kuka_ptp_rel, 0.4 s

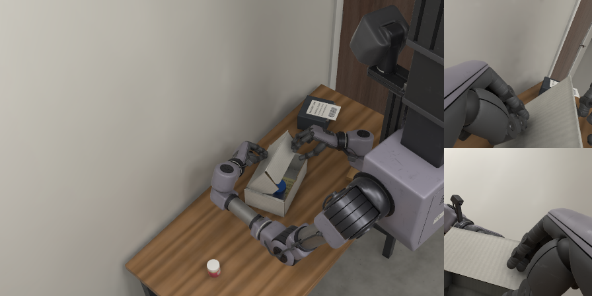R joints -4 -2 87 -76 51 94, 481 -45 168, 41 78 -47, 54 20 82, 29, tips 10 10 124, 21 51 124, 5 56 126, -12 43 56, -28 40 51. L joints 23 5 66 -108 72 154, 550 43 155, -25 -76 -60, -89 43 -16, 0, tips 14 -44 123, 21 -52 125, 5 -50 124, -12 -42 59, -27 -39 54. Torso joints 522. Base. Camera -438 903 1702, 54 -38 -75, -64 -76 -8

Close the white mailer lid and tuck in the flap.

R: PTP_REL {A1 -0.80, A2 0.38, A3 1.37, A4 -2.34, A5 -1.14, A6 2.83}
R: GRIP(27.5)
R: SET_middle({middle_x 0.0, middle_y -1.1, middle_z -0.2})
L: PTP_REL {A1 -0.48, A2 -0.12, A3 0.60, A4 -0.32, A5 -0.16, A6 0.02}
L: SET_thumb({thumb_x -0.9, thumb_y 8.7, thumb_z 3.1})
L: SET_index({index_x 1.0, index_y -4.9, index_z 2.7})
L: SET_middle({middle_x 0.0, middle_y -3.1, middle_z 2.2})
L: SET_ring({ring_x -0.1, ring_y 1.0, ring_z 1.1})
L: SET_little({little_x -0.2, little_y -0.4, little_z 0.0})
